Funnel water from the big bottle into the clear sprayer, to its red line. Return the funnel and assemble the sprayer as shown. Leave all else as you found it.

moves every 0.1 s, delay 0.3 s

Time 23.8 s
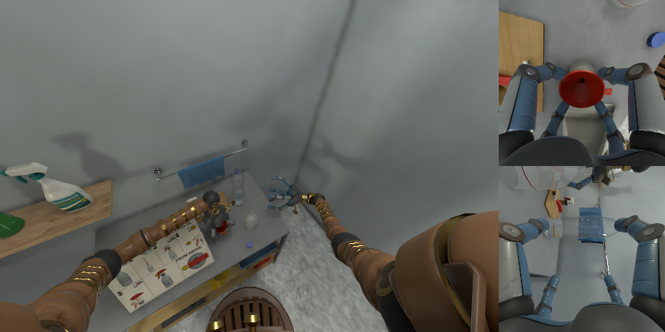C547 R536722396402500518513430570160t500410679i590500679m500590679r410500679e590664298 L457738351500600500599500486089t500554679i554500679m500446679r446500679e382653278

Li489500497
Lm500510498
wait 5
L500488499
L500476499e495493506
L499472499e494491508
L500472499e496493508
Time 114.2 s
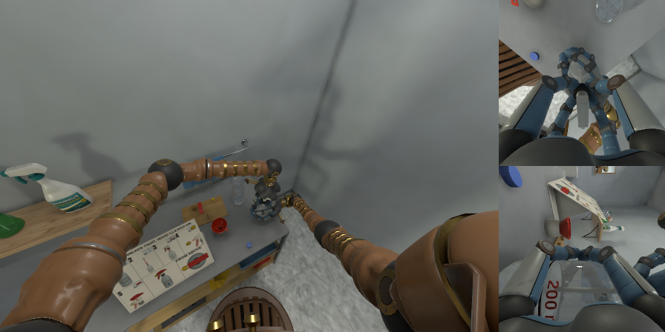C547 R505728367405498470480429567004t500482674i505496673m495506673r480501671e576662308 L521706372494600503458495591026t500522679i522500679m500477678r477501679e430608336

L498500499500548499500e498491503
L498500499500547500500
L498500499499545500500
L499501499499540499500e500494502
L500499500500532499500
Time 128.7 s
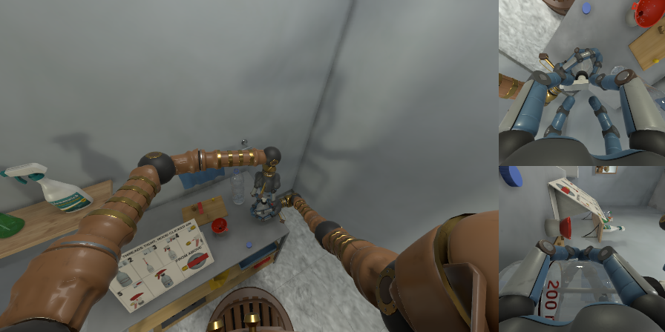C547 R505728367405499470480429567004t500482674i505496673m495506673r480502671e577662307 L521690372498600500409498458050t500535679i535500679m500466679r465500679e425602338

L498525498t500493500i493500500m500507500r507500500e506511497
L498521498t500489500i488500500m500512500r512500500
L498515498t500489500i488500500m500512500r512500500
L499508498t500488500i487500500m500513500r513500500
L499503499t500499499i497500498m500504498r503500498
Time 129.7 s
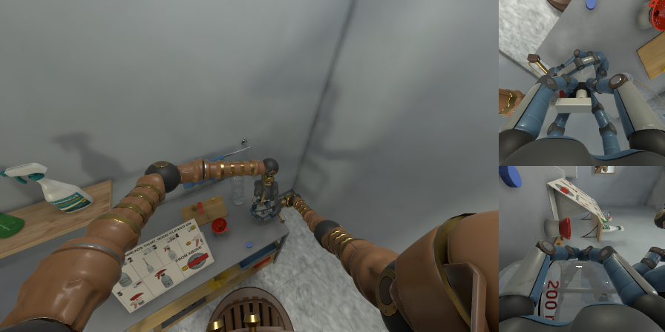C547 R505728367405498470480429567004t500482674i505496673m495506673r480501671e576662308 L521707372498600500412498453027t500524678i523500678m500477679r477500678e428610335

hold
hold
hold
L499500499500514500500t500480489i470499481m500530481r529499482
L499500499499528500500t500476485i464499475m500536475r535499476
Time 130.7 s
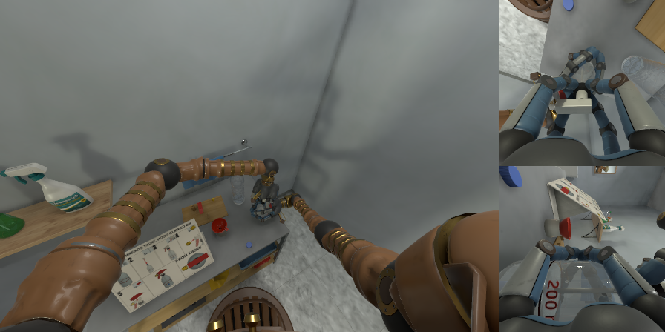C547 R505728367405498470480429567004t500482674i505496673m495506673r480502671e576662307 L521707372498600500400498497026t500523677i522500677m500477678r477500677e428608336

L499500499499546500500e506489504
L498500498499546500500
L498499499500546500500
L498500498500545500500e503494502
L499500498499537500500
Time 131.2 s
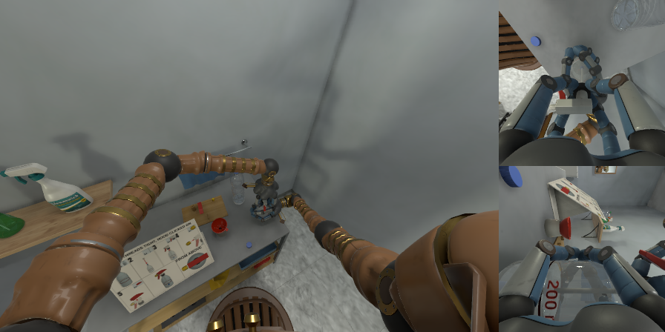C547 R505728367405498470480429567004t500482674i505496673m495506673r480502671e576662307 L521707372498600499436499576025t500522677i522500677m500477678r477500677e430600339

L499500499499527500500
L499500499500522499500
L499500499500519499500e502497501
L498500499500518500500
L499500498500517500500
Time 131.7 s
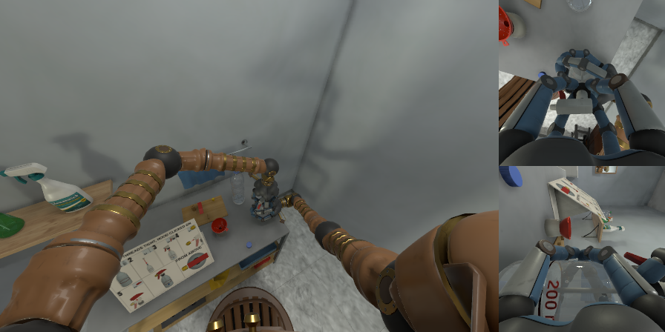C547 R505728367405499470480429567004t500482674i505496673m495506673r480502671e577662307 L520707372498600500500500600025t500523677i522500677m500478677r477500677e431597340

L499500498500517500500
L499500498500518500500
L499500499500518500500
L499500499500518500500e502498500
L499500498500518500500
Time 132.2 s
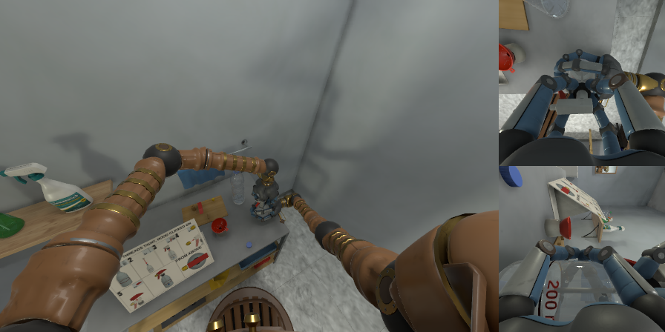C547 R505728367405499470480429567004t500482674i505496673m495506673r480502671e577662307 L520707372498600500535501594025t500523677i522500677m500478677r477500677e431595340

L499500498500517500500
L499500499500510499500
L499499499500503499500
hold
hold
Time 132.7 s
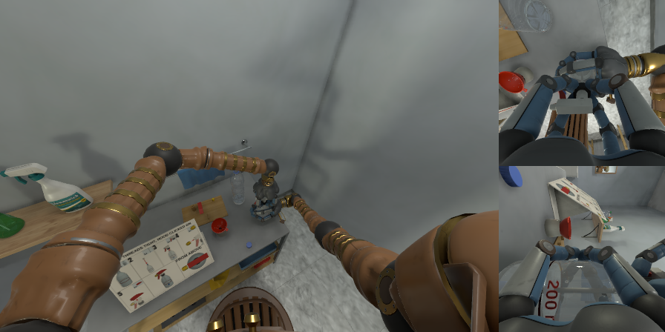C547 R505728367405499470480429567004t500482674i505496673m495506673r480502671e577662307 L520707372497600500562502579025t500523677i522500677m500478677r477500677e432594341

L499500498
hold
hold
Lt500484491i476500486m500524486r524499486
Lt500497499i496500498m500504498r504500498
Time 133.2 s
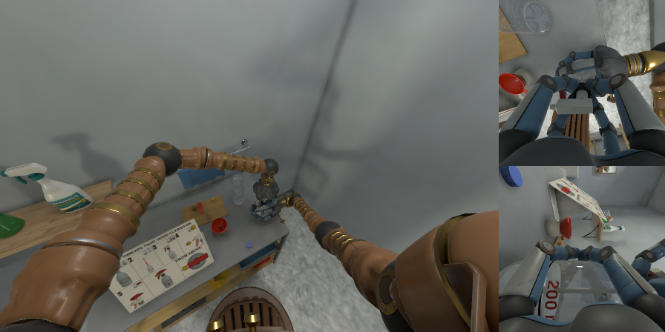C547 R505728367405499470480429567004t500482674i505496673m495506673r480502671e577662307 L520707372498600500564501577025t500523677i522500677m500478677r477500677e432594341

Lt500501500i501500500m500499500r499500500
Lt500501500i501500500m500499500r499500500
Lt500501499i501500499m500499499r499500499
Lt500502499i502500499m500498499r498500499
Lt500508500i509500500m500491500r492500500
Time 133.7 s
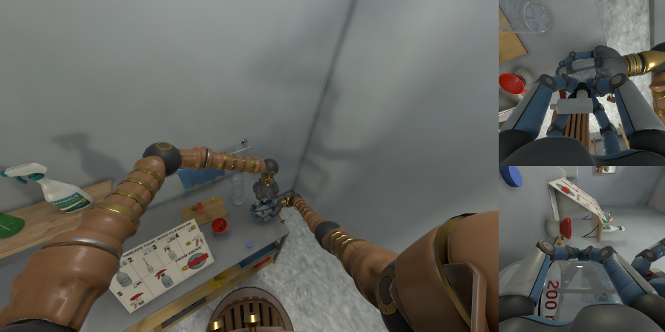C547 R505728367405499470480429567004t500482674i505496673m495506673r480502671e577662307 L520707372498600500564501577029t500525678i524500678m500476678r475500678e432594341

Lt500510501i511499501m500490501r490499501
Li508499501r493500501
Lt500502501i503500501r497500501
L499498499m500499501
L499496499
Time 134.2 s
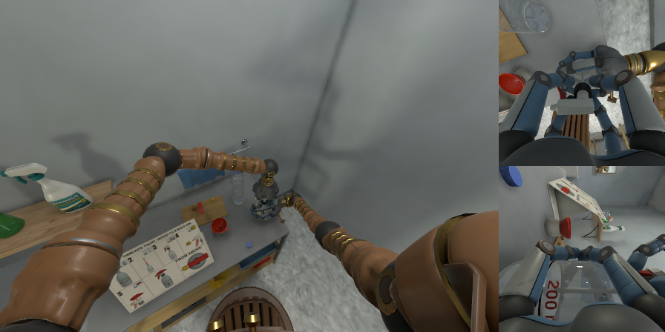C547 R505728367405499470480429567004t500482674i505496673m495506673r480502671e577662307 L520707372498600500564501577047t500534678i533500678m500467678r467500678e431594340

L500492499
L500485498e500491502
L500478498e499486503
L500473498e498484503
L499472498500495500500
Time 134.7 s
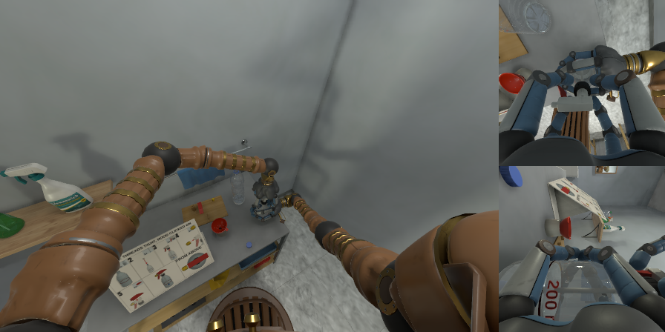C547 R505728367405499470480429567004t500482674i505496673m495506673r480502671e577662307 L520706372498600500564501577050t500534679i535500678m500465679r465500679e431593341

L499475499500484500500
L500481499500472500500
L500491498501462500500e500499500
L500497498501456499500e501503500
L500499498501455499500
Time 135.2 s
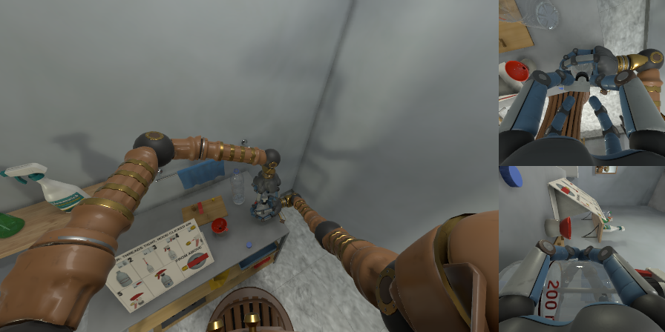C547 R505728367405499470480429567004t500482674i505496673m495506673r480502671e577662307 L521692372498600500550500587049t500534679i535500678m500465679r465500679e428585342

L499499498501454500500e501507499
L498500499500454500500
L499499499500456500500e501506499
L499499499501462500500
L499500499501470500500
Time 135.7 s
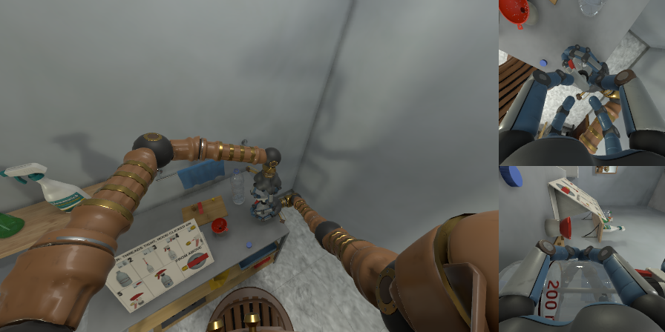C547 R505728367405499470480429567004t500482674i505496673m495506673r480502671e577662307 L521690372498600501468499595049t500534679i535500678m500465679r465500679e427586342

L499508498500483499500
L498517498
L498523499e507513498
L499526499t500498500i498500500m500503500r502500500e509513498
L499524499501500500500t500492500i492500500m500509500r508500500
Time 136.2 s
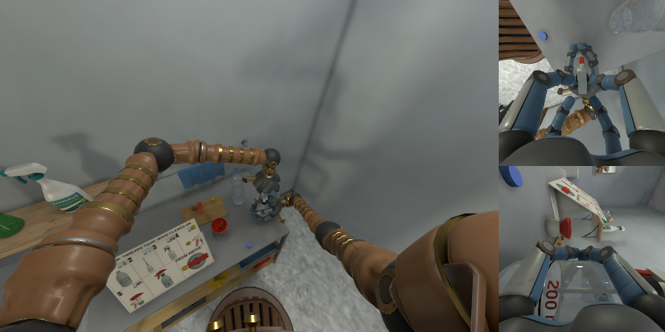C547 R505728367405499470480429567004t500482674i505496673m495506673r480502671e577662307 L521693372499600500423499564049t500534679i535500678m500465679r465500679e427590341

L499520498t500489500i489500500m500512500r511500500
L499513498t500488500i488500500m500513500r512500500
L499507499t500488500i488500500m500512500r512500500
Lt500496497i494500496m500508495r507500496
L499502498t500486489i479500485m499524483r522501485
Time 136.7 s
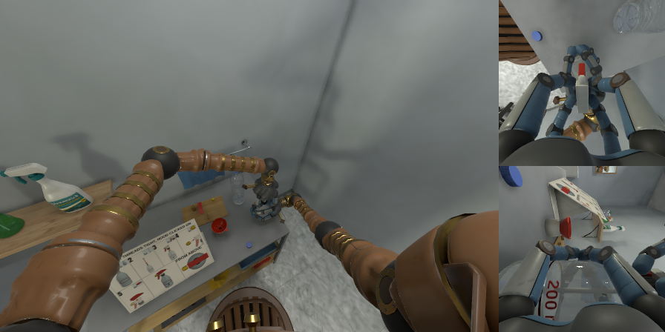C547 R505728367405499470480429567004t500482674i505496673m495506673r480502671e577662307 L521706372498600500423499564032t500526679i527500679m500474679r473500679e429597340

Lt500476482i466500474m499538471r536501473
Lt500473482i464500474m500539471r538500472
Lt500474484r537500474
hold
Lm499538473
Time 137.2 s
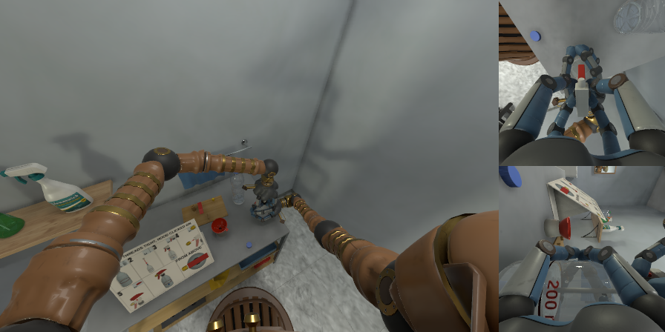C547 R505728367405498470480429567004t500482674i505496673m495505673r480501671e576662308 L521707372499600501423498564026t500523677i522500677m500478678r477500678e430598339

hold
hold
L499500498500509500500
L499500498500518500500
L499500499499520500500e504497501
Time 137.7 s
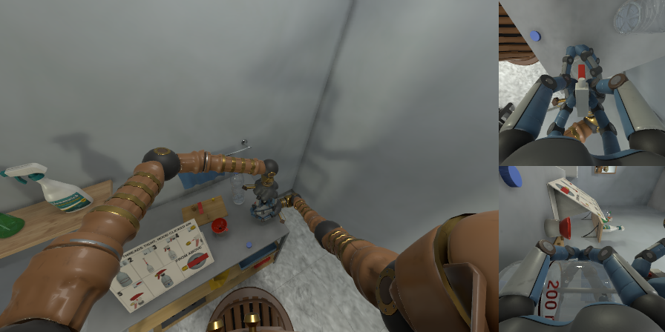C547 R505728367405498470480429567004t500482674i505496673m495505673r480501671e576662307 L521707372499600501423498564025t500523677i522500677m500478678r477500677e430598339

L499500499499520500500
L499500499500521500500
L498500498500521500500
L498500498500521500500
L498500498500521500500e503498501
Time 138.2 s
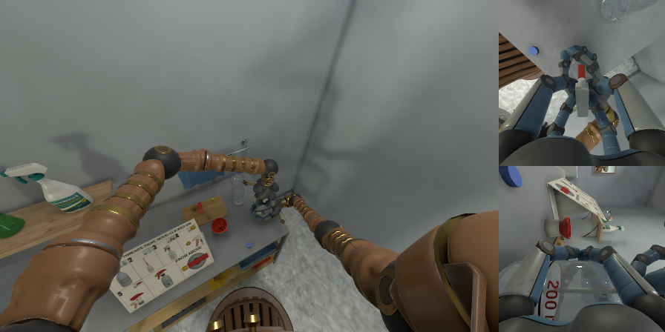C547 R505728367405498470480429567004t500482674i505496673m495505673r480501671e576662308 L521707372499600500444499583025t500523677i522500677m500478678r477500677e430597340

L498500499500520500500
L499500499500520500500i466500476
L499500499500521500500e504498501
L498500499500521501500
L498500499500521501500
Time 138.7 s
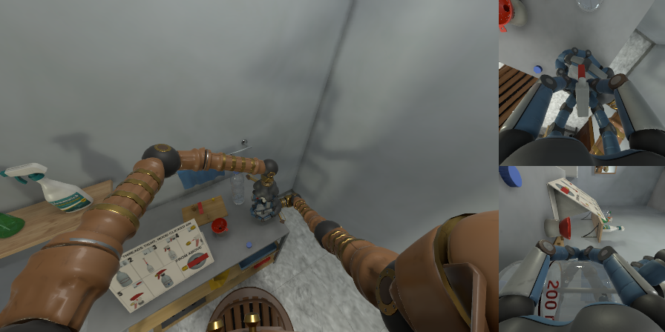C547 R505728367405498470480429567004t500482674i505496673m495505673r480501671e576662308 L521707372499600501484499599025t500523677i522500677m500478678r477500677e430595340

L498500499500520500500
L498500499500520500500e503498501
L498500499500521500500
L499500499500521500500
L499500499500519500500
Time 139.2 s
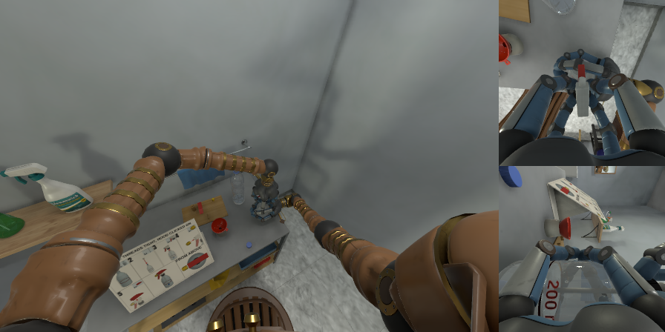C547 R505728367405498470480429567004t500482674i505496673m495505673r480501671e576662308 L521707372499600501519500598025t500523677i522500677m500478678r477500677e431594340

L499500499500512500500
hold
hold
hold
hold
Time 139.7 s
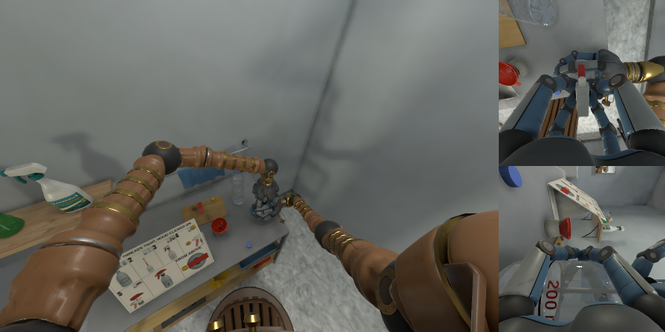C547 R505728367405498469480429567004t500482674i505496673m495505673r480501671e576662307 L521707372499600500551501586025t500523677i522500677m500478678r477500677e432593341

hold
L499500499501490500500t500476484i468500478m499536474r535501475e503500500
L499500499501479500500t500478486i470500481m499533477r533501478
L498500499501469500500t500479488i472499483m498531480r530501480
L498500498501464500500t500480488i474499484m498530481r529501481e501506499
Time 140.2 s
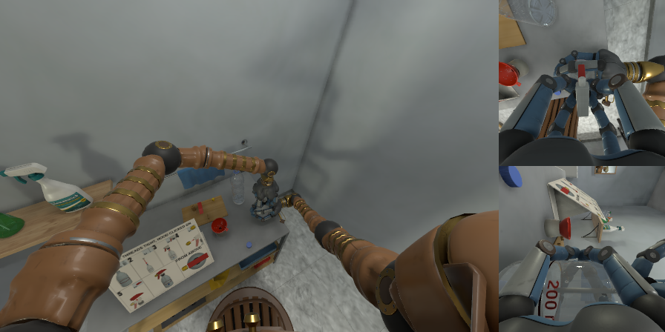C547 R505728367405498469480429567004t500482674i505496673m495506673r480501671e577662307 L521707372499600500549500587025t500523677i522501677m500478678r477500677e432593341

L498500499501467500500t500481489i475499485m498529482r528501482
L499500499501474500500m498528483r527501483
L499500499501486500500t500482489i476499486m498527483
L498500499500495500500t500482490r526501484
L498500499500499500500i477499487m498527484
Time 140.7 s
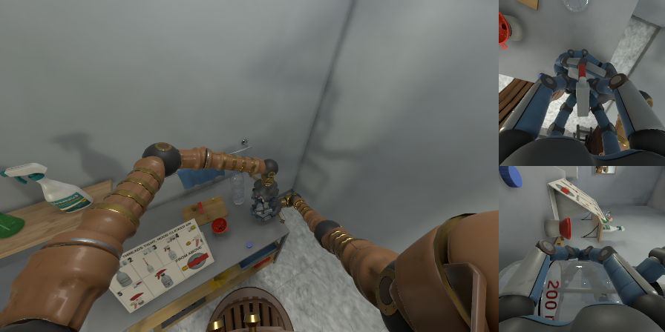C547 R505728367405498469480429567004t500482674i505496673m495506673r480501671e576662308 L521707372499600501499499600026t500523677i522501677m500478678r477500677e431594340

hold
hold
hold
hold
Lt500490495i487500493m499515492r515501492
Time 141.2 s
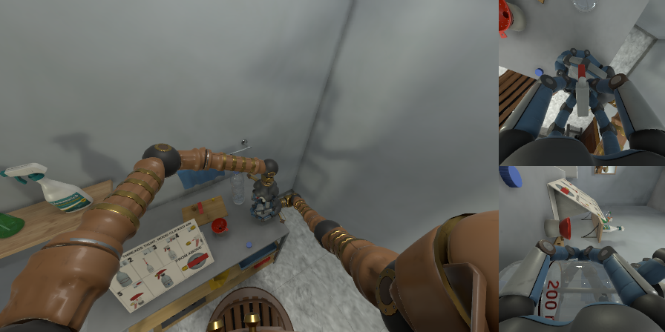C547 R505728367405498469480429567004t500482674i505496673m495506673r480501671e576662308 L521707372498600501486499599026t500523677i522500677m500477678r477500677e431595340

Lt500499500i499500500m500502500r502500500
Lt500501500i501500500m500499500r499500500
Lt500502500i501500500m500499500r499500500
Lt500502499i502500499m500499499r499500499
Lt500502500i502500500m500498500r498500500
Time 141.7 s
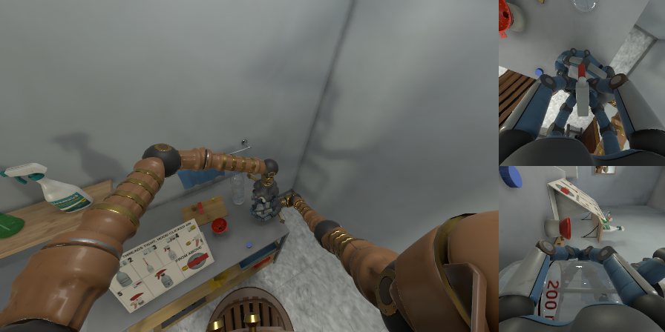C547 R505728367405498469480429567004t500482674i505496673m495505673r480501671e576662308 L521707372498600501487499599028t500524678i524500678m500476679r476500678e431595340

Lt500508500i509500500m500491500r492500500
Lt500508501i509500501m500489500r490500500
Lm500492501r493500501
Lm500497501
L499498498
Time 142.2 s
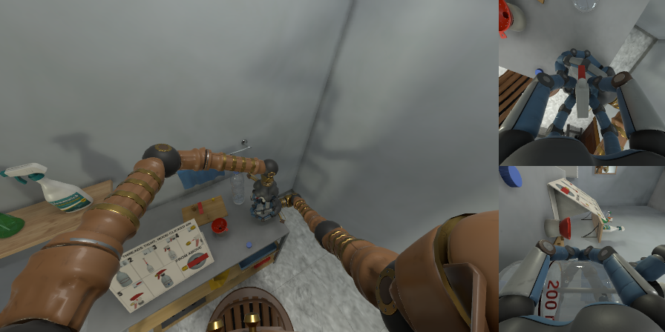C547 R505728367405499469480429567004t500482674i505496673m495506673r480502671e577662307 L520707372498600501486499599040t500530678i529500677m500470678r470500678e431595340

L500496498i501500501
L500491499
L500484499t500501500
L499477499e498486503
L499472499e499483504
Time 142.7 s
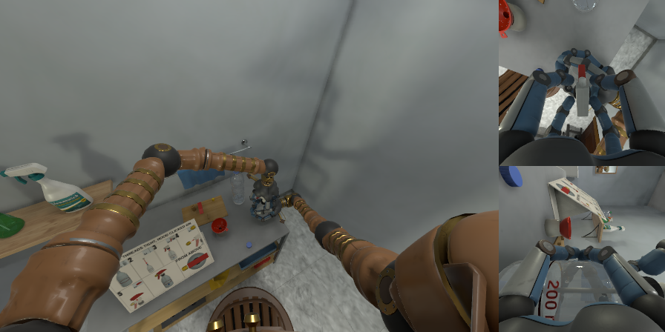C547 R505728367405499470480429567004t500482674i505496673m495506673r480502671e577662307 L521707372498600501486499599049t500534679i535500679m500465679r465500679e431595340

L500472498499494500500e500486503
L500475498499483500500
L500482498500471500500
L500492499501461500500e501502500
L499498499500456500500e501506499
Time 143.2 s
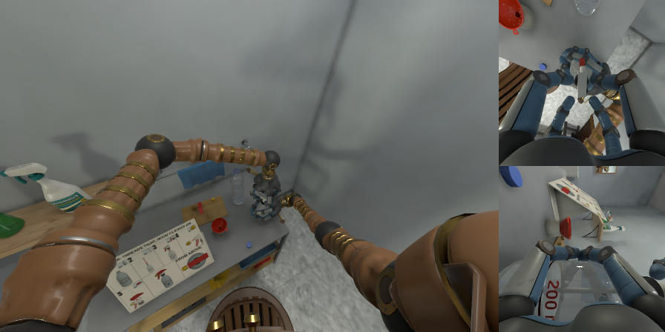C547 R505728367405499470480429567004t500482674i505496673m495506673r480502671e577662307 L521695372498600501483499598050t500535679i535500679m500465679r465500679e429587342

L499499499500454500500
L499499499501454500500e501507499
L499500498501454500500
L499499498501456500500e501507499
L499500498501463500500
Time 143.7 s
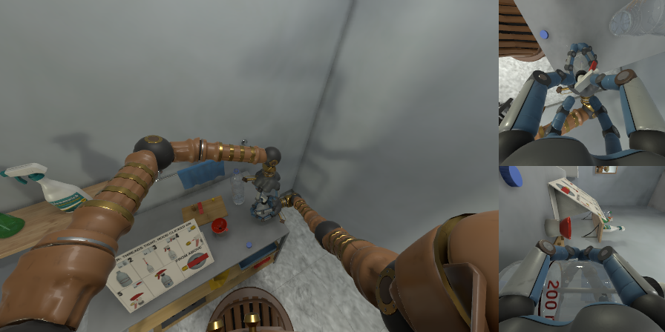C547 R505728367405499470480429567004t500482674i505496673m495506673r480502671e577662307 L521690372498600500416499554050t500535679i535500679m500465679r465500679e427588341

L499501499501472500500
L499509499500484500500e504506499
L498517499e504509498
L499523498e505515497
L499526498t500497500i496500500m500504500r504500500e505517496
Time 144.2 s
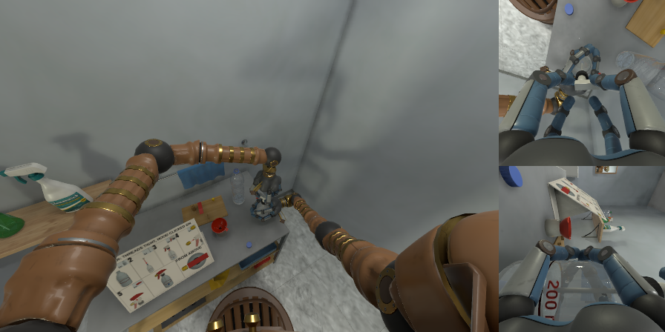C547 R505728367405499470480429567004t500482674i505496673m495506673r480502671e577662307 L521691372498600500400498490050t500535679i535500679m500465679r465500679e427591341

L499524499t500492500i491500500m500509500r509500500e505515496
L499519498t500489500i488500500m500512500r512500500e505512497
L499512498t500489501i487500500m500513500r513500500e504508498
L499507498t500488500i488500499m500512499r512500499
Lt500497497i494500496m500506496r506500496
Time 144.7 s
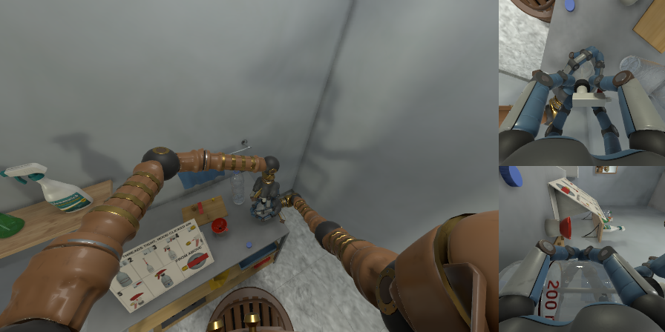C547 R505728367405499470480429567004t500482674i505496673m495506673r480502671e577662307 L521704372498600500401498486040t500530679i530500679m500470679r470500679e429598339

L498502499t500491492i484500489m499516489r515500489
Lt500484488i474500482m499526482r525500482
Lt500482490i473500483m500528483r528500483
Lm500526484r527500484
hold
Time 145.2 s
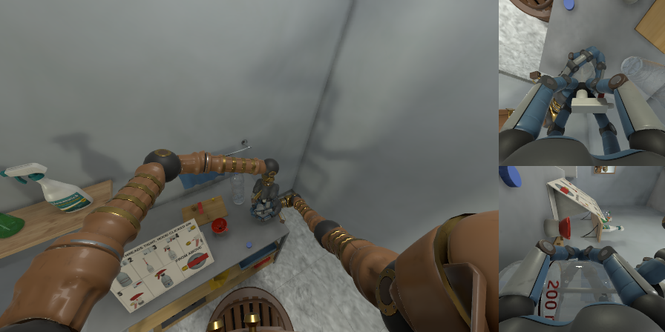C547 R505728367405498470480429567004t500482674i505496673m495505673r480501671e576662308 L521707372498600500401498486027t500524678i523500678m500477678r476500678e430600339

Lt500483490
hold
hold
hold
hold
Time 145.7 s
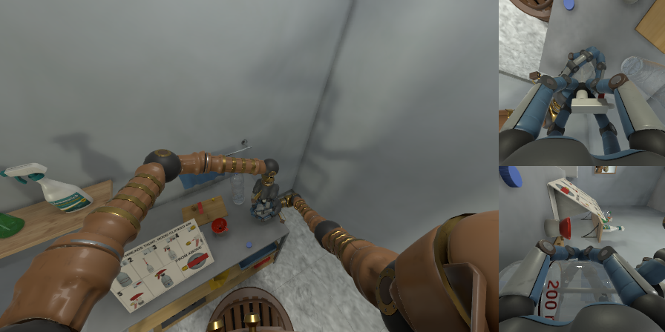C547 R505728367405498470480429567004t500482674i505496673m495505673r480501671e576662308 L521707372498600500401498486026t500523677i522500678m500477678r477500678e430600339

hold
hold
hold
hold
hold
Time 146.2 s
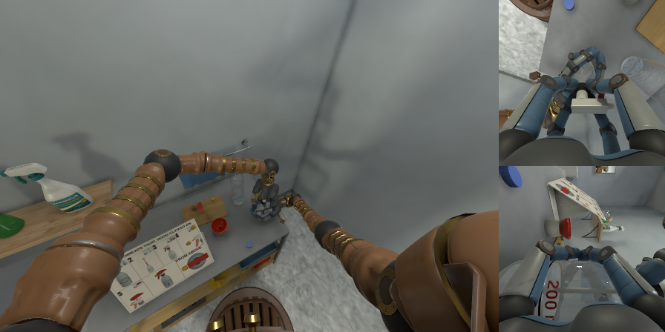C547 R505728367405498470480429567004t500482674i505496673m495505673r480501671e576662307 L521707372498600500401498486026t500523677i522500678m500477678r477500678e430600339

hold
hold
hold
hold
hold
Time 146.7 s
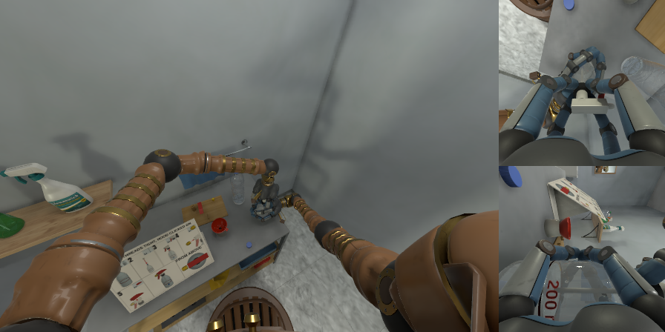C547 R505728367405498470480429567004t500482674i505496673m495505673r480501671e576662308 L521707372498600500401498486026t500523677i522500678m500477678r477500678e430600339

hold
hold
hold
hold
hold
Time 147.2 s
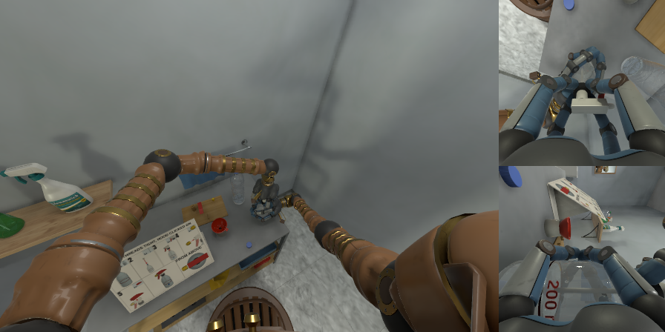C547 R505728367405498470480429567004t500482674i505496673m495505673r480501671e576662307 L521707372498600500401498486026t500523677i522500678m500477678r477500678e430600339

hold
hold
hold
Lm500527484r526500485
hold
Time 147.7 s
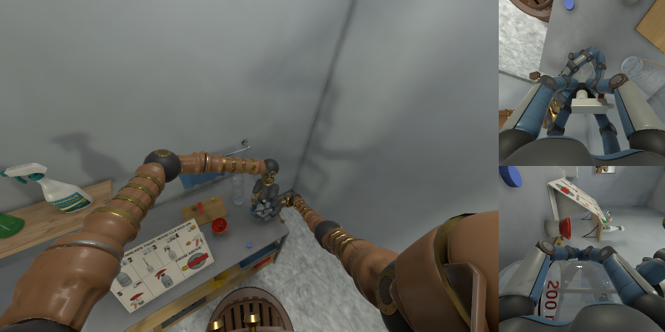C547 R505728367405498470480429567004t500482674i505496673m495505673r480501671e576662308 L521707372498600500401498486026t500523677i522500678m500477678r477500678e430600339

hold
hold
hold
hold
hold
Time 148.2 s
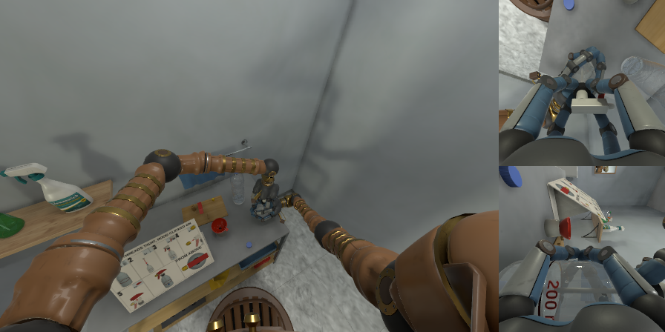C547 R505728367405498470480429567004t500482674i505496673m495505673r480501671e576662307 L521707372498600500401498486026t500523677i522500678m500477678r477500678e430600339

hold
hold
hold
hold
hold
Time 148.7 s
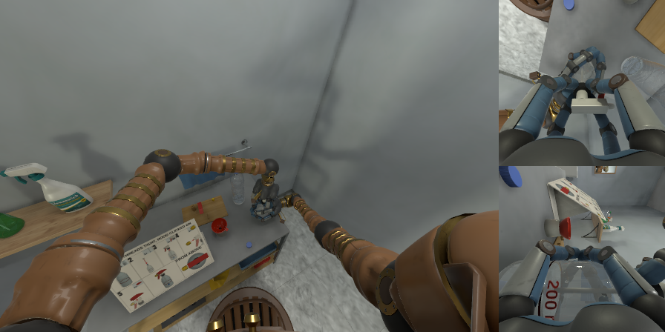C547 R505728367405498470480429567004t500482674i505496673m495505673r480501671e576662308 L521707372498600500401498486026t500523677i522500678m500477678r477500678e430600339

hold
hold
hold
hold
hold
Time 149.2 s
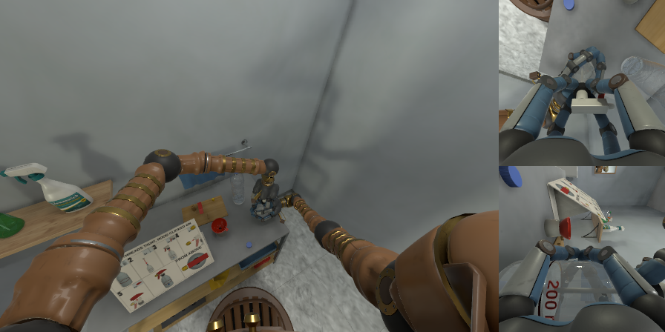C547 R505728367405498470480429567004t500482674i505496673m495505673r480501671e576662308 L521707372498600500401498486026t500523677i522500678m500477678r477500678e430600339

hold
hold
hold
hold
hold
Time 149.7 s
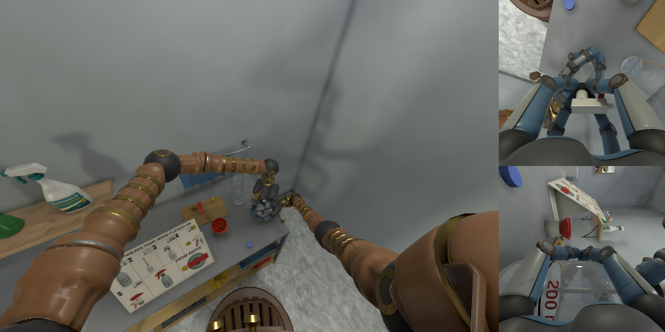C547 R505728367405498470480429567004t500482674i505496673m495505673r480501671e576662307 L521707372498600500401498486026t500523677i522500678m500477678r477500678e430600339

hold
hold
hold
hold
Li474501484m499527483
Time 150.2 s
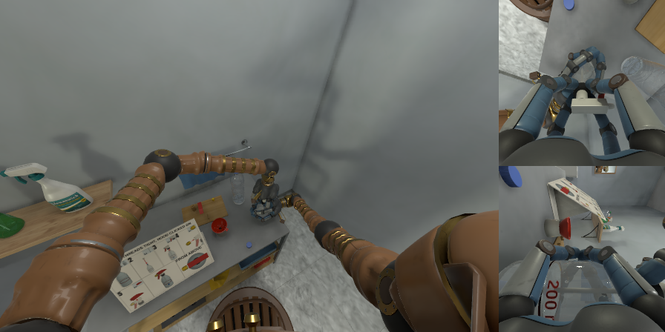C547 R505728367405498470480429567004t500482674i505496673m495505673r480501671e576662307 L521707372498600500401498486026t500523677i522500678m500477678r477500678e430600339

hold
hold
hold
hold
hold
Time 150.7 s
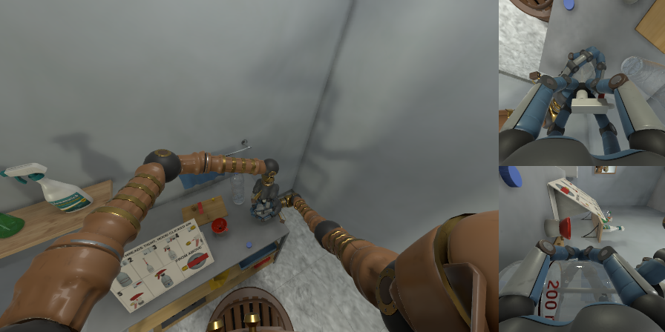C547 R505728367405498470480429567004t500482674i505496673m495505673r480501671e576662308 L521707372498600500401498486026t500523677i522500678m500477678r477500678e430600339

hold
hold
hold
hold
hold
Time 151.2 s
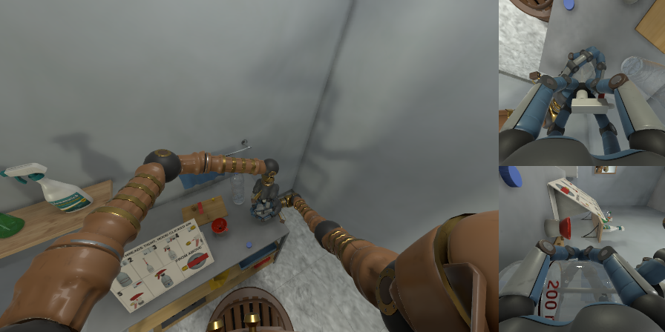C547 R505728367405498470480429567004t500482674i505496673m495505673r480501671e576662307 L521707372498600500401498486026t500523677i522500678m500477678r477500678e430600339

hold
hold
hold
hold
hold
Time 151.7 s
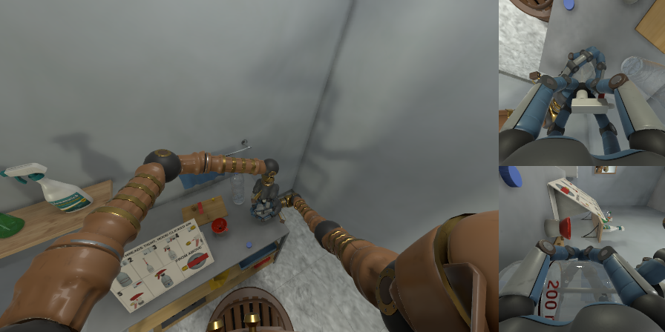C547 R505728367405498470480429567004t500482674i505496673m495505673r480501671e576662307 L521707372498600500401498486026t500523677i522500678m500477678r477500678e430600339

hold
hold
hold
hold
hold
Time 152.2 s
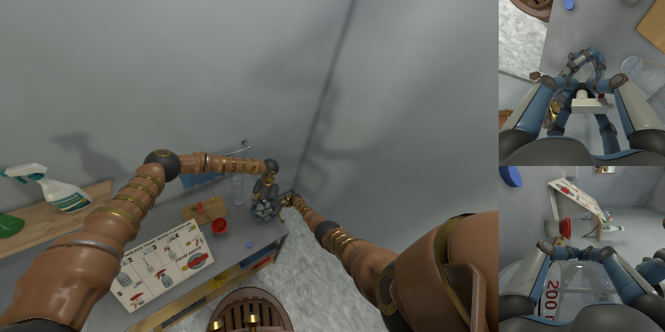C547 R505728367405498470480429567004t500482674i505496673m495505673r480501671e576662307 L521707372498600500401498486026t500523677i522500678m500477678r477500678e430600339

Lr525500486
hold
hold
hold
hold
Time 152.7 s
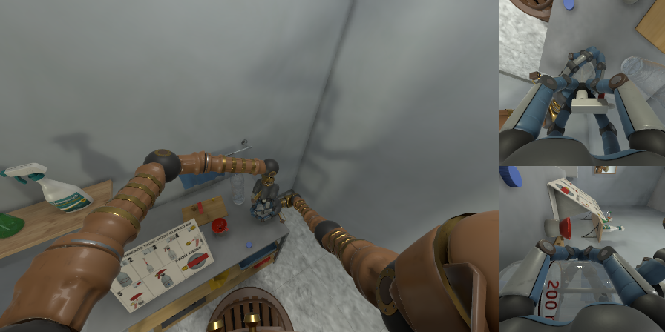C547 R505728367405498470480429567004t500482674i505496673m495505673r480501671e576662307 L521707372498600500401498486026t500523677i522500678m500477678r477500678e430600339

hold
hold
hold
hold
hold
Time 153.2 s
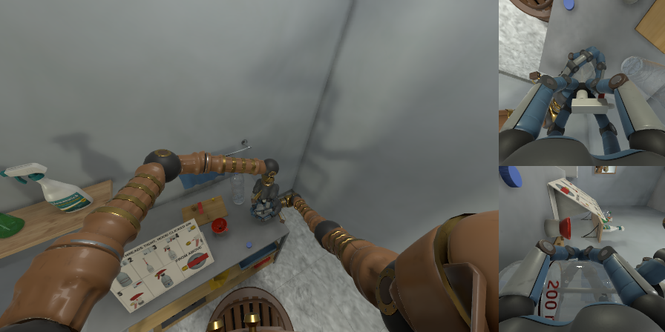C547 R505728367405498470480429567004t500482674i505496673m495505673r480501671e576662308 L521707372498600500401498486026t500523677i522500678m500477678r477500678e430600339

hold
hold
hold
hold
hold
